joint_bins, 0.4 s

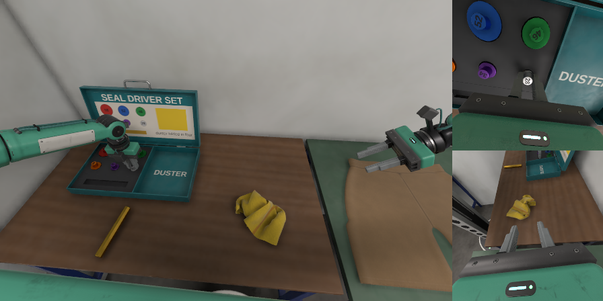R joints 75 77 -83 98 -39 73 -87, 516 -352 260, -8 82 -57, 100 9 0, 40. L joints 80 59 -105 86 86 -66 30, 599 437 47, 0 0 -100, 1 -100 0, 18. Torso joints 711. Base. Head 5 47. Camera 134 7 682, 68 6 -74, 9 -100 0

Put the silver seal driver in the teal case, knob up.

128 128 128 128 128 128 128 94 128 128 128 128 128 128 128 94 128 128 128 128 128 128
